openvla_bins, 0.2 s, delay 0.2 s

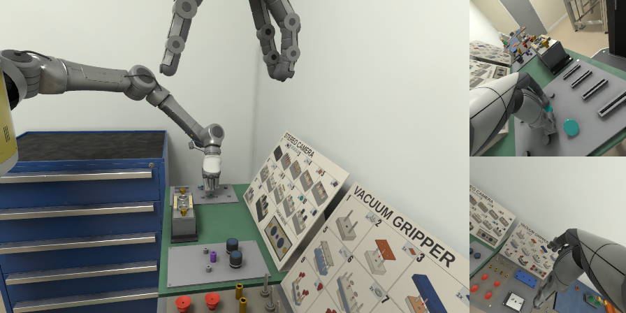R -11 -101 326, -4 95 32, 98 -2 19, 104, tips 9 -10 133, 25 112 135, 7 113 135, -11 113 131. L -103 142 1129, -4 95 32, -8 -32 94, 7, tips 17 -34 122, 18 -67 124, 7 -47 73, -11 -44 65. Base. Camera 509, 4 -95 -32

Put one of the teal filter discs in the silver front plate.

128 128 128 128 128 128 255 128 128 128 128 128 128 128 128 128 128 128 128 124 118 114 129 113 123 0 128 128 128 129 129 128 128 128 127 128 128 126 128 128 128
